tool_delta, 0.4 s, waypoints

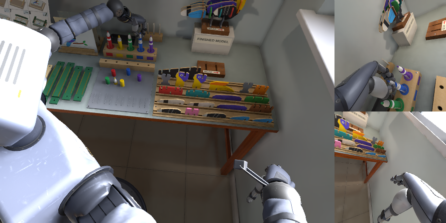R 324 655 184, 0 100 0, 69 0 72, 96, tips 15 -12 123, 21 106 124, 4 106 125, -13 107 122, -28 104 102. L -94 732 957, 5 100 4, -70 7 -71, 5, tips 15 -36 124, 23 -56 125, 6 -58 124, -10 -43 56, -22 -41 51. Base. Camera 1649, 5 83 55, 100 -6 0

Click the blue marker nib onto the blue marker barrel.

R500500500 L501502521499499500495t502485494i498509497m500507497r500501501l500500500 B500500499
